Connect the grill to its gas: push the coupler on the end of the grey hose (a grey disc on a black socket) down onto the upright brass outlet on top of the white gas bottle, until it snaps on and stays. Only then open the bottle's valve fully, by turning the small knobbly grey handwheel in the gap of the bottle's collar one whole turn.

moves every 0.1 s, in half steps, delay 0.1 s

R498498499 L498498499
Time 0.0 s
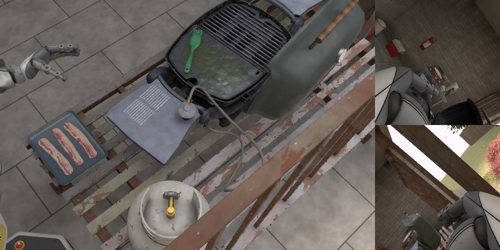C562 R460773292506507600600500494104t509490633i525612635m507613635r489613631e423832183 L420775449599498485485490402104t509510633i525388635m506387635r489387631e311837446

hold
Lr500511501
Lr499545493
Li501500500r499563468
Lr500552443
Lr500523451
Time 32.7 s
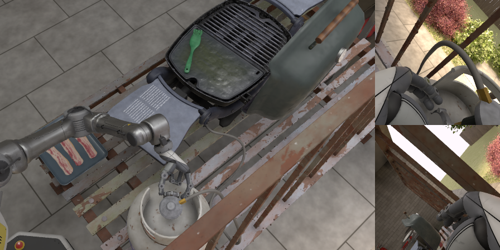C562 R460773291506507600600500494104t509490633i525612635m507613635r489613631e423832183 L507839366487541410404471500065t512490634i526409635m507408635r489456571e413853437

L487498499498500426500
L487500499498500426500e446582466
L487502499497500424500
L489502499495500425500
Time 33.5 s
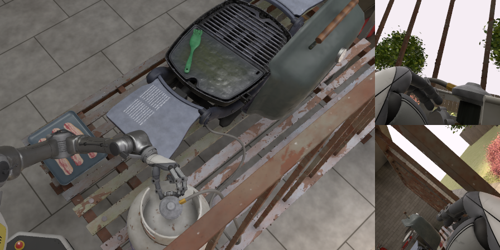C562 R460773291506507600600500494104t509490633i525612635m507613635r489613631e423832183 L504840366529531410427569500061t512488634i525411635m507410635r489456571e394881423

L496500499497500472500t502490500i500510500m500510500
L498498499498502492500t500499500i500511500m500511500
L500496500500502515500t500502500i500504500m500505500
L502496500501500535500t500492499r500500499e507466542
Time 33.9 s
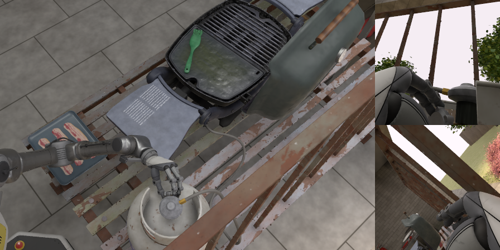C562 R460773291506507600600500494104t509490633i525612635m507613635r489613631e423832183 L505840366531528409433574500049t513486634i526421635m507419636r489456571e394883420

L504496499501500553500t503471494i499508498m499509497r500500497
L506494499502500564500t505455487i498517496m498518494e524444554
L506492499501500568500t505454484i498520494m498522492r500500497
L508492500501498570500t505453484i498523494m499524492r500500497
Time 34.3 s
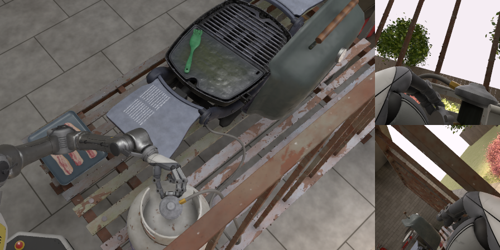C562 R460773292506507600600500494104t509490633i525612635m507613635r489613631e423832183 L505840366516538409408540501045t513481634i525421635m507419635r489456568e398872431

L508494500501498570500t505453484r500500497
L508494500501500570500t505453483r500500497
L508496498501500570500t505453483r500499497
L508496498503500567500t505453483i498521494m498522492r500499497
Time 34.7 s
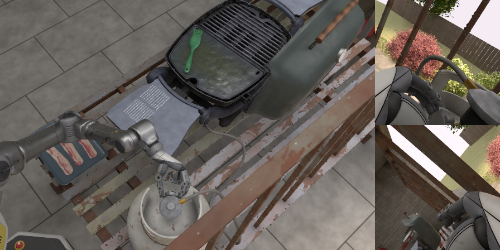C562 R460773292506507600600500494104t509490633i525612635m507613635r489613631e423832183 L506840366495541409401490500044t513482634i525423635m508420635r489456564e408858437

L506496499502500557500t505453483r500499497
L504494499501500545500t505454484i498520494m498521493
L502494500502500524500t505456485i498519495m498520493r500499498
Lt505457485i498518495
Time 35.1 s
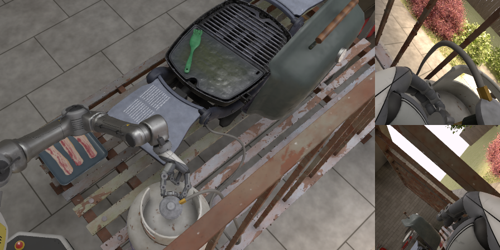C562 R461773291506507600600500494104t509490633i525612635m507613635r489613631e423832183 L507840366483539409409459500044t513483634i526424635m508420635r489455561e415849438

Lt504458487i498516496m498519494r500499499
L498494500499500504500t504459487m498518494
Lt504460488i498515496
Lt504461488
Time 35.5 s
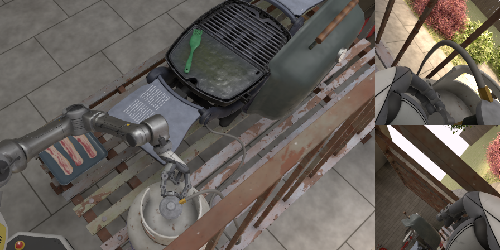C562 R460773291506507600600500494104t509490633i525612635m507613635r489613631e423832183 L507840366483539409409459500045t513483634i526423635m509420635r489454560e415849439

Lt503470493i499511497m498513496
Lt501490499i500504499m499505499
Lt500501500i500500501m500501500
Li500499500m500499500
hold
L498496499t500498500i500499500
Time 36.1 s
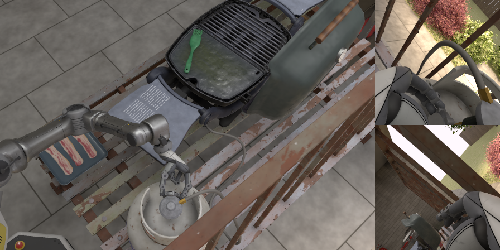C562 R460773291506507600600500494104t509490633i525612635m507613635r489613631e423832183 L507839366483538409409458500051t513486634i526421635m509418635r489454560e415848439

Lt500500499i500498500m500498500
Lt500503499i500494500m499494500r500501503
L499498502t500500499m499494500r500502506
L498494525t500501500i500494500m499494500r500502508
L499486552t500499501m499497500r500501506
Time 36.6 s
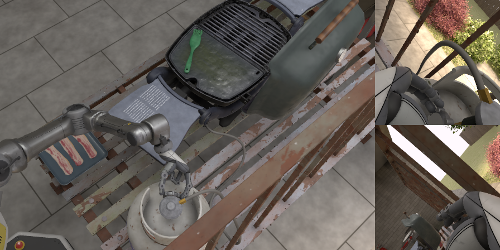C562 R460773291506507600600500494104t509490633i525612635m507613635r489613631e423832183 L507839366482538409409458500058t512488633i526415635m508412635r489456565e415848439

L498470565501502496500t500503501i500494500m499495500r500501505
L498454565500502492500t499506500i500492500m499493500
L496434559499500488500t499508500i500490500m500491500
L497418554500500485500t499506500m500494500
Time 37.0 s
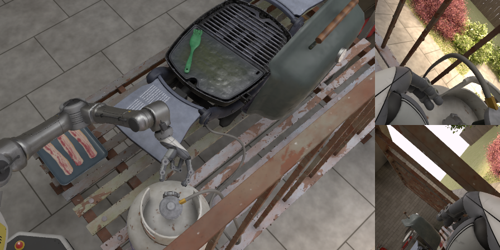C562 R460773292506507600600500494104t509490633i525612635m507613635r489613631e423832183 L507832380483539409408461500070t512492634i526407636m507405635r489457571e413842444

L496410550500500484500m500498500
L497414546500500484500
L497446528
L499478511501500496500
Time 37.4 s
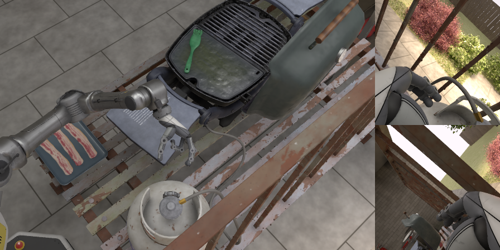C562 R460773292506507600600500494104t509490633i525612635m507613635r489613631e423832183 L507815390488541409404472500079t511496634i526402636m507401635r489457571e413835446

hold
hold
hold
hold
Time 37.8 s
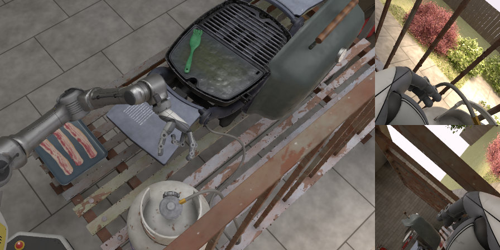C562 R460773292506507600600500494104t509490633i525612635m507613635r489613631e423832183 L507814391488541410404472500079t511496634i526402636m507401635r489457571e413835446

hold
hold
L497498497
hold
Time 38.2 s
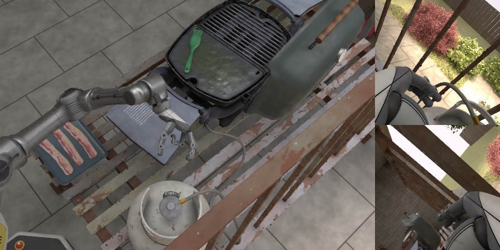C562 R460773292506507600600500494104t509490633i525612635m507613635r489613631e423832183 L507814391488541410404472500079t511496634i526402636m507401635r489457571e413835446

hold
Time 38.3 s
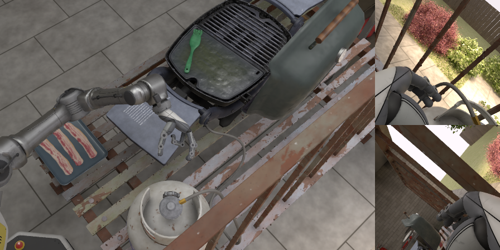C562 R460773292506507600600500494104t509490633i525612635m507613635r489613631e423832183 L507814391488541410404472500079t511496634i526402636m507401635r489457571e413835446

hold
hold
hold
hold
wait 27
done
